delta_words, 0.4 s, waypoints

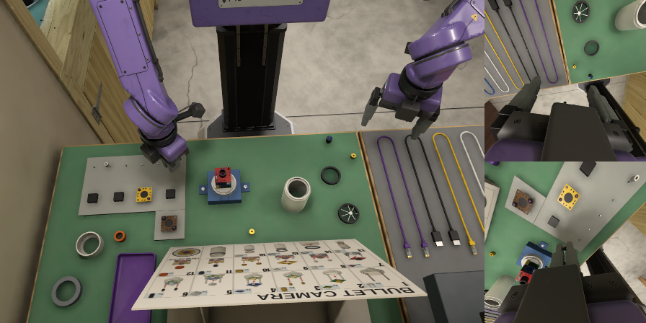R -162 710 367, -1 100 0, -75 -1 66, 8. L 314 622 413, 0 100 0, -94 0 33, 94. Base. Camera 796, 0 89 46, 100 0 0

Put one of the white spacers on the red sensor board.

R right 114 up 38 near 9 tipaway 0 close 3 L right 0 B500500500
